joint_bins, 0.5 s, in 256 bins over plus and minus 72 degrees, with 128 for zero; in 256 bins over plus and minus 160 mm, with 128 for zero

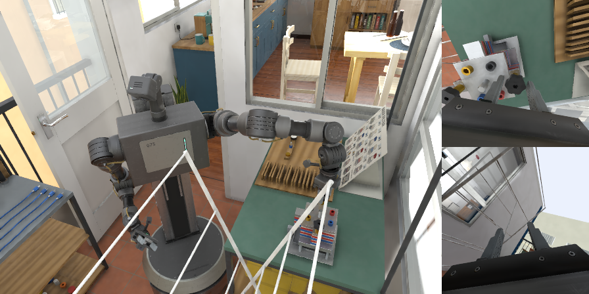R joints -33 -4 0 109 -21 47 116, 344 -174 785, 81 19 55, -31 -67 68, 50. L joints 120 3 111 83 72 32 -153, 526 521 965, 0 0 -100, -39 92 0, 47. Torso joints 623. Base. Camera 1220 -90 1862, -77 23 -59, 33 94 -6

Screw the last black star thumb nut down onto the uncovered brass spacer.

128 128 128 128 128 128 128 116 136 131 143 132 109 136 212 108 128 128 128 128
